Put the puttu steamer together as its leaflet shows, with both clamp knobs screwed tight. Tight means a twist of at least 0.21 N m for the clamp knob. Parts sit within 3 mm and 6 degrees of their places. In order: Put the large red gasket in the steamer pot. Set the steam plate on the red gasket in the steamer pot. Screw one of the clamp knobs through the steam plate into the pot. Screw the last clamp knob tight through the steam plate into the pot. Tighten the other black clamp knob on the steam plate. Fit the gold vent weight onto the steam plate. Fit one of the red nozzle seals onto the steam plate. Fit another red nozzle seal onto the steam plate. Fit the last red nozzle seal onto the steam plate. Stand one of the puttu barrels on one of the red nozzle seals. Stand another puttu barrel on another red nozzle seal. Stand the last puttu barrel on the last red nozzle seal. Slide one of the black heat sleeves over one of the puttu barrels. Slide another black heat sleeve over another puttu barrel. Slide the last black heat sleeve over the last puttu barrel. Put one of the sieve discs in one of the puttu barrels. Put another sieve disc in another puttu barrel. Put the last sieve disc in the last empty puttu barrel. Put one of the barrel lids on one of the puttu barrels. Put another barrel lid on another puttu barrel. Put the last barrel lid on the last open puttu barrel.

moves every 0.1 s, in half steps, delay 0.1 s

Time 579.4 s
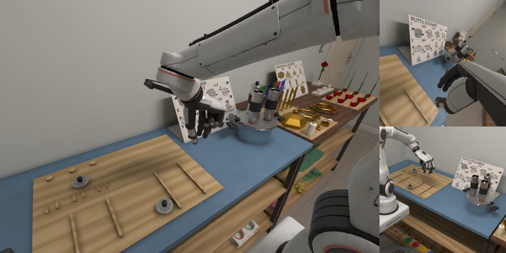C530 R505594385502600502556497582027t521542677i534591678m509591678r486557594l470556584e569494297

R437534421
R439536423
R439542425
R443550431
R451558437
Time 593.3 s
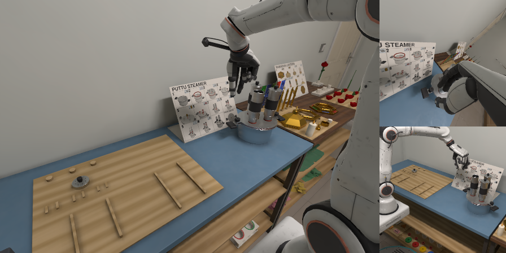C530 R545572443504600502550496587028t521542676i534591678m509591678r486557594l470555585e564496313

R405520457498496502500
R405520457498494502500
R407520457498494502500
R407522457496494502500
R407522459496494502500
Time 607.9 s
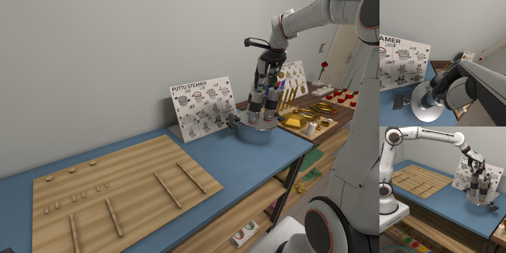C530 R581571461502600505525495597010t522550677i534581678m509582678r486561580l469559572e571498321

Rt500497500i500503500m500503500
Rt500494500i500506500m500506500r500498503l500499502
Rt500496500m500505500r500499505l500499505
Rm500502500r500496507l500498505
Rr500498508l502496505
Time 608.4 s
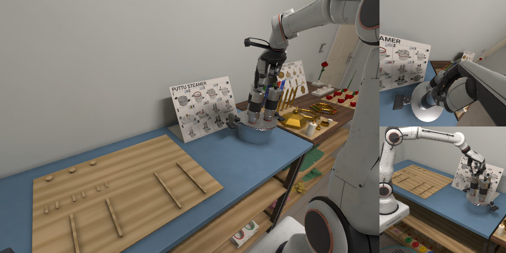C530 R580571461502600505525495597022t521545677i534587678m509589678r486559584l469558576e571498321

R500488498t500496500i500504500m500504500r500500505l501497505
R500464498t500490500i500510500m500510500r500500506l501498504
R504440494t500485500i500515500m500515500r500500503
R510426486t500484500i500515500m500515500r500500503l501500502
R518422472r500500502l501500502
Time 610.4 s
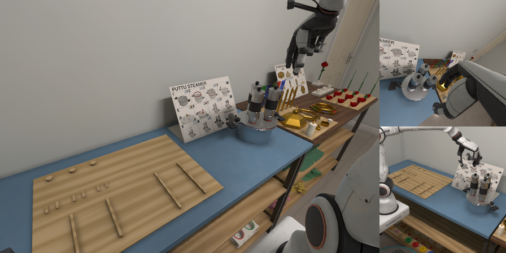C530 R600542434502600505525495597061t521525677i534607678m509607678r486557594l470556585e570494298

hold
hold
hold
R500500498
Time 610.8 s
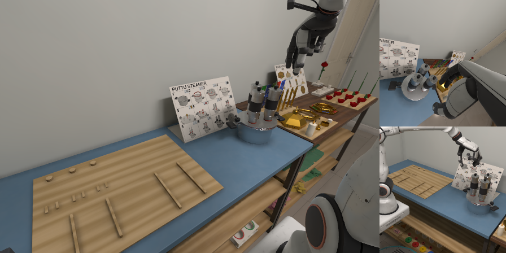C530 R600542435502600505525495597061t521525677i534607678m509607678r486557594l470556585e570494298

done
